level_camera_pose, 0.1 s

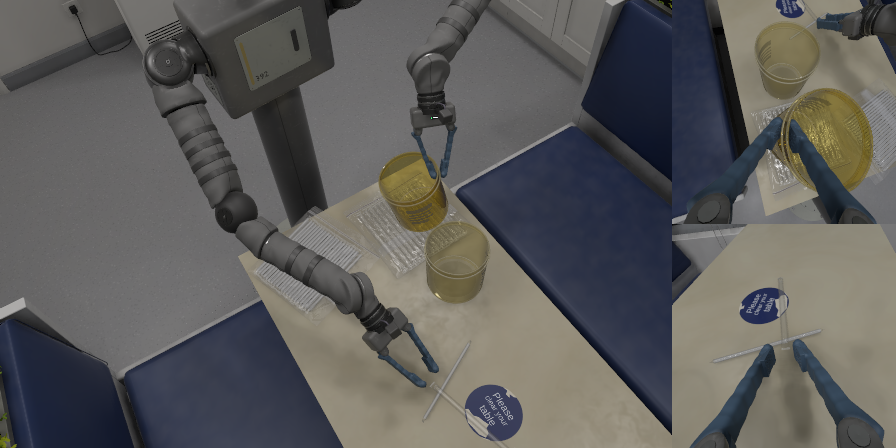R 34 1303 472, 58 61 -54, -69 1 -73, 28. L 102 1132 908, 5 84 -54, -100 0 -9, 4. Camera 2092, -11 82 56, 99 13 0
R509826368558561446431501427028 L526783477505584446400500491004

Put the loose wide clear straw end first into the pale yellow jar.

R508826368558561446431501427028 L526783477505584446400499491003
